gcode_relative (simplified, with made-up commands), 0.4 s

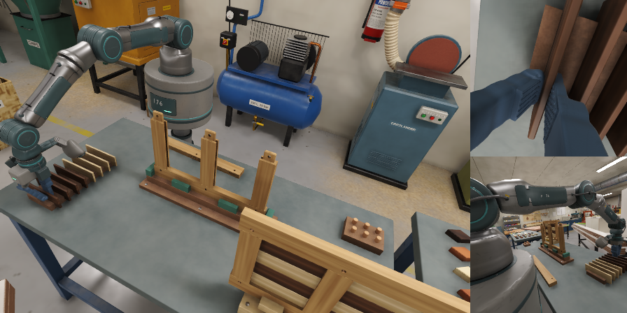R 774 -44 798, 0 0 -100, -100 4 0, 7. Base. Camera 1137 716 1535, -74 -24 -63, -39 92 10

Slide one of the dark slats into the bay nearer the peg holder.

G91 G1 X-2.2 Y8.3 Z50.1 A0.0 B0.0 C0.0 S0.3
